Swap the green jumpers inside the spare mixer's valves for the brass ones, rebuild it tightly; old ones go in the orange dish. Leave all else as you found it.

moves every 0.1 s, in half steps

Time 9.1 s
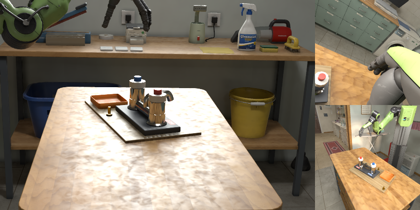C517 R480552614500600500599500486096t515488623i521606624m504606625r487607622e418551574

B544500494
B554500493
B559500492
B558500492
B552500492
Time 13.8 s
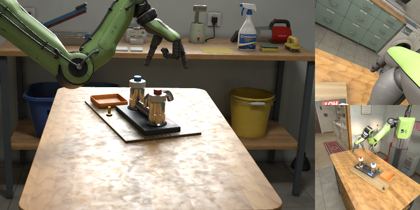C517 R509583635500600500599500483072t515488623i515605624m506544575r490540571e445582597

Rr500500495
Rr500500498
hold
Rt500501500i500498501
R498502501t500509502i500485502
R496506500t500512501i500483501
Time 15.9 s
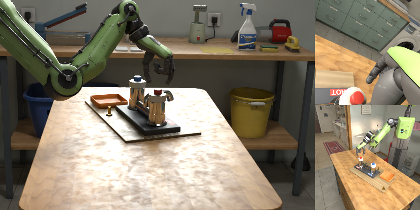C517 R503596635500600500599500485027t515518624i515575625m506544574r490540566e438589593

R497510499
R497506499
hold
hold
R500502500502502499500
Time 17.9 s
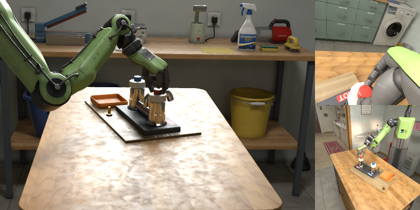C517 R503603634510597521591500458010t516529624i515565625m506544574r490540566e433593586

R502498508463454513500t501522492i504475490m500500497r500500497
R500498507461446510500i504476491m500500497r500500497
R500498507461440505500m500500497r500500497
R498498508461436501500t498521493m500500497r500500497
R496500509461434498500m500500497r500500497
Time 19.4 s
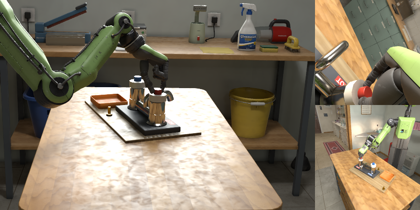C517 R503603636516593468589500546009t514530624i516562625m507545563r490543556e433594591

R502498496507514503500t498499500i501500500r500499501
R503498493510520505500t498497500i501501500
R503500493513524506500t499497500i501502500
R503500493516530504500t499495500i500503500m500499501
R503500493519532505500t501493500i499509499m500499505r500499504
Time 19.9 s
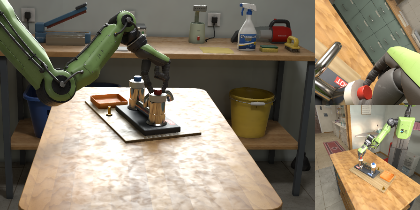C517 R503603635508597476595500530014t512526624i517566626m507545563r490542557e434593592

R504500495519534505500t502494500i498510499m500498507r500499505
R502498496519534505500i497509500m500499507r500498506
R501498497518532503500t502499501i499502501m500500506r500499505
R500498496519532500500i500498501r500500504
R500500496519532500500i500497500
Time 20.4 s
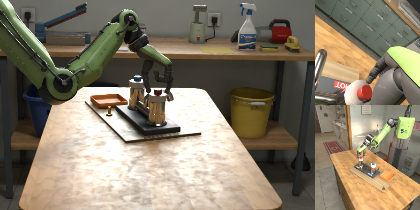C517 R503603635500600492600500500024t515520624i515575626m507543573r490540565e435592592

R502500496518530498500m500500501
R514502496511520498500r500500501
R523502491504512500500
R522500479500512500500
R519500470500516500500
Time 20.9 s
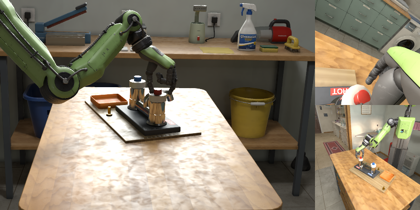C517 R506603633500600500598501482027t516517625i515573625m507543574r490540566e437590591

R525500473499512498500t499504499
R535500488t499507499
R538500509500496500500t501509499
R528500527500488500500t504510499
R510498539500482500500t507507499
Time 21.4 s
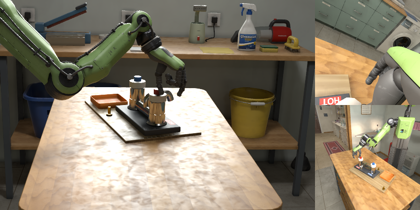C517 R514603632500600500598501480020t510523623i515573625m507543574r490540566e440588592

R489500540500482500500t508502500
R473500528500486500500t507497501
R464500510t504494502
R467500488500502500500t501494501
R476500472500512500500t498493501
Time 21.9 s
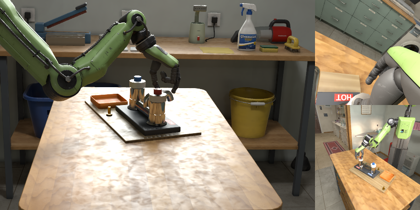C517 R508603637500600500599500488019t522524624i515573625m507543574r490540566e437590593

R491500463500518500500t495494501
R507500461500518500500
R524500471500514500500t491502500
R537500487500506500500t492506499
R540498511500496500500t496508499
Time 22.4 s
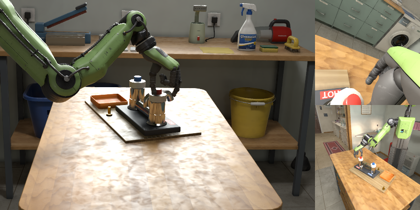C517 R510603629500600500597500476030t511513625i515573625m507543574r490540566e439589589

R529498529500486500500t501509499
R511498540499482498500t505508500
R492498540502482499500t508504500
R474500530502488499500t508498501
R465500512500494500500t507493501
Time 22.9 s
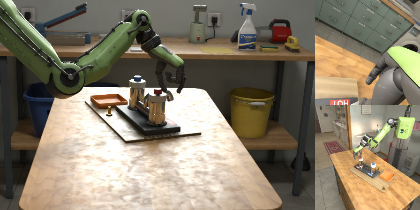C517 R512602637500600500599500488013t514530623i515573625m507543574r490540566e439589595

R464502487500502500500t504490502
R472502470500512500500t499489502
R490500461500518500500t496490501
R508500460498518501500t493494500
R525500473498514501500t492500500
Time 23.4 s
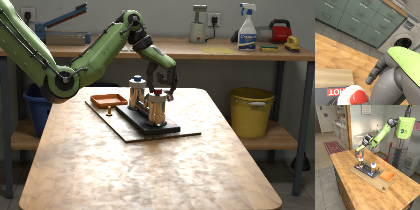C517 R507603631500600500598500479030t519513625i515573625m507543574r490540566e437590589

R536500490500506500500t494504500
R537498510500496500500t497507500
R528498527500486500500t501510500
R512498539502482499500t506510500
R495500541502482499500t511507500
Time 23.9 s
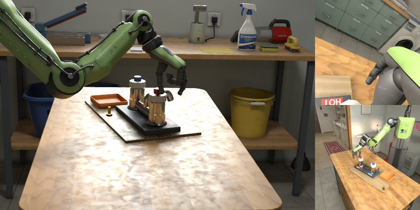C517 R514602633499600500599501484019t506524623i515573625m507543574r490540566e440587593

R476500533502488499500t512500501
R462502514500494500500t509493501
R462502488500504500500t504491501
R470500474500510500500t501492501
R474498481500506500500t498494501
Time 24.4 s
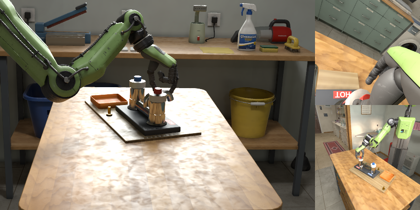C517 R506602635500600500599500486022t522521624i515573625m507543574r490540566e437591592

R475500497500498500500t495497500
Rt495500500
R493500504
Rt498502500
hold
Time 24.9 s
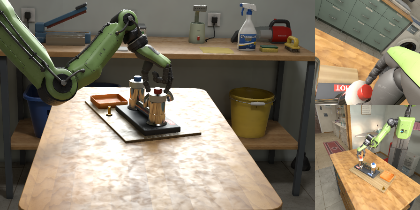C517 R503602635500600500599500487024t516519624i515573625m507543574r490540566e435592591

R502500492500504500500
R510498466500518500500
R523496446500530500500
R545498454500526500500
R556500480
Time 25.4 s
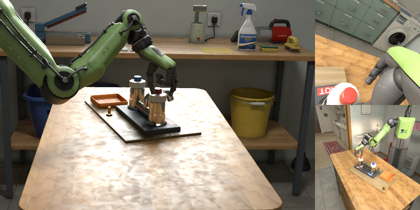C517 R508602627500600500596500471023t515520624i515573625m507543574r490540566e438589587

R544500522500490500500
R521498550500474500500
R501498556499472498500
R487500543500478500500
R472502527500486500500t502494501
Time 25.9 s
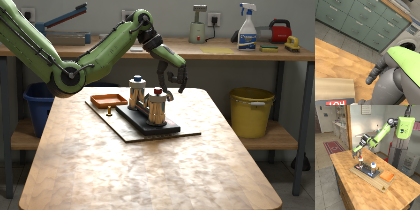C517 R513602636500600500599500487017t514526623i515573625m507543574r490540566e440588595

R464502510t501492501
R462502488500504500500t499490501
R465502474500510500500t496490501
R467502480500506500500t495493501
R473502493504506500500t497500500i500495500
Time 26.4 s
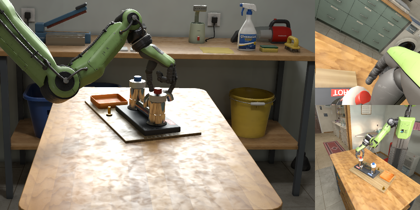C517 R505602634500600500599500485027t515516625i515573625m507543574r490540566e437591591

R481502500522528494500t500507499i501496499r500500499
R488502496539552488500t501512498i501492498m500500498r500500497
R493502493546554483500t500506500i500496500m500500501r500499500
R495502491542542481500t500503500i500499501r500500501
R497502495528524488500t499502501i499499501
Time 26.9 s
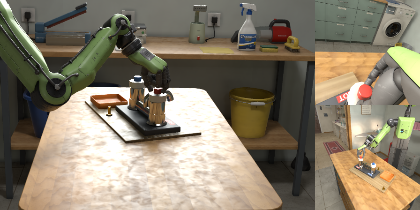C517 R503602634516595528588499452016t515524624i515567625m507543574r490540565e432594583

R499500498513510494500t500504500i500496500
Rt500504500
R500500500500500500500t500505500i500495500
R500500500t500505500i500501500
Rt500503499i500497499
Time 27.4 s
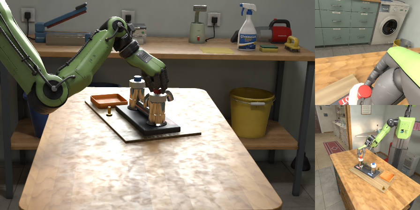C517 R503602634520593532585500448010t515528625i515564626m507543574r490540566e431594581

Rt501506498i501493498m500500498r500500498
Rt501510497i502488497m500500497r500500497
R500496500m500500497
R498494501t501511497i502489497m500500497r500500497
R498494501i501489497m500500497r500500497
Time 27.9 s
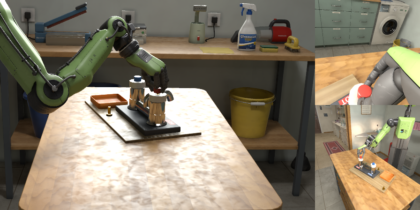C517 R503602634520593532585500448009t515529624i516563625m507543571r490540563e431594581

Rm500500497
R500498500m500500497r500500497
hold
Rm500500497r500501497
hold
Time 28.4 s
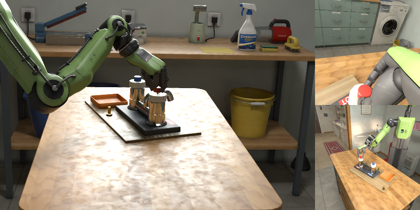C517 R503602634520593532585500448009t515530624i515563625m507543567r490541558e431594581

R500496500500502500500t501509498i502490497m500500497r500501498
R500486500t501508498i502491497r500501499
R501476497500504500500t501507499i501492498m500501498r500501499
R511478484500510500500i501493498r500501499
R523490465501518497500t501507498r500501500
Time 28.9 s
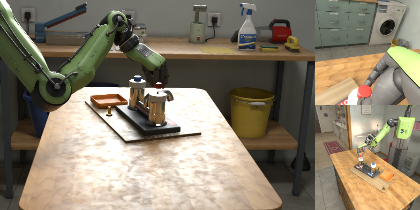C517 R504598633521593531583500445010t515529624i515563625m507544564r490542556e433593582

R537512445501524497500t501506498i501494498m500500501
R543534436501526495500r500500501
R541556437501520495500r500499501
R535574446500512496500r500499501
R528586457501502497500m500500501
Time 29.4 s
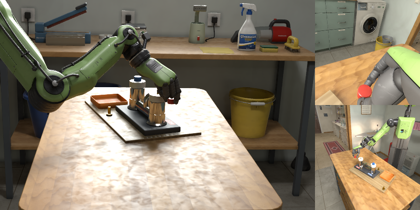C517 R514608618529592527572498431010t515529624i516563625m507544564r490542557e433590572

R521590469501494497500i500495499r500500501
R514594480499488498500
R508588486500484500500t500505499
R503572493500486500500
R501548497502490499500t500503500i501495499
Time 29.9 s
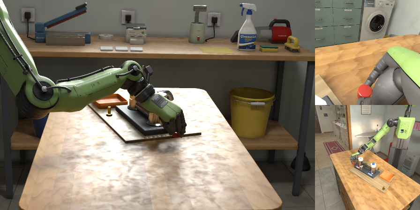C517 R517631613527591530578497438010t515529624i515564625m507544565r490542558e427593567

R500524500500494500500t500501500i500499500
R500508500t500499500i500501500
R500504500t500498500i500503500
R500504500500500500500t500496500i500503500
Rt500495500i500503500
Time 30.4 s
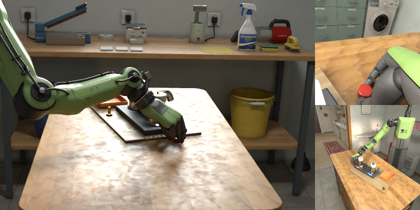C517 R517634613527591531580497440011t516529624i515567626m507544565r490542558e426594567

Rt500494501
R502502499t499493501
R502500499t499492501
R500478500500506500500t499492501
R498446501500514500500t499492501
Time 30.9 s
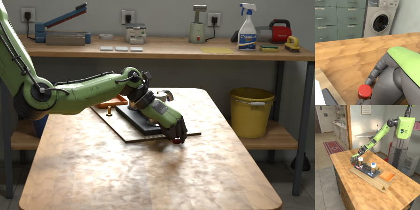C517 R517633613527591531579497439018t515523624i515569626m507544565r490542558e426594567

R497412507500518500500t500498500i500501500m500499503r500499502
R493394511498518501500t500502500m500499505r500499505
R489388523495512503500i500501500m499500506r500499505
R485392533494502506500m499500505r500499505
R478402549493490507500m500500502
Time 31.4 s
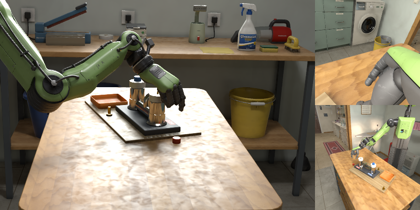C517 R515607618529592526572497431019t515523624i515570626m506543571r490541564e434590572

R472412562492478510500m500500502
R464430576488464512500m500500502r500500501
R460446588486452511500
R455466595485442509500
R452482602482434509500
